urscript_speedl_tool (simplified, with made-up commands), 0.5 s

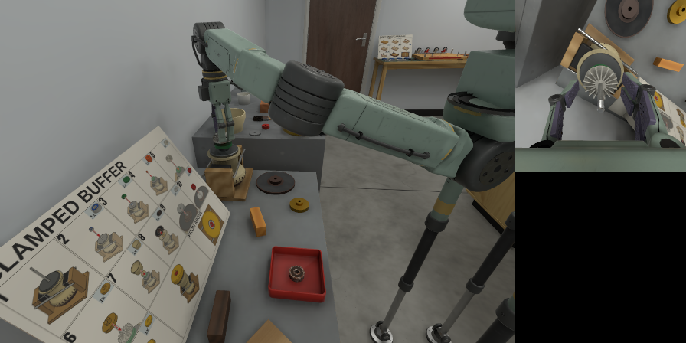R -118 278 690, 0 100 0, 45 0 -89, 71. Camera 470, -2 52 85, 100 4 0

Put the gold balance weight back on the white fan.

speedl(in_tool([0.002, 0.003, -0.126, 0.00, 0.00, 0.00]), a=5)
rq_move(104)
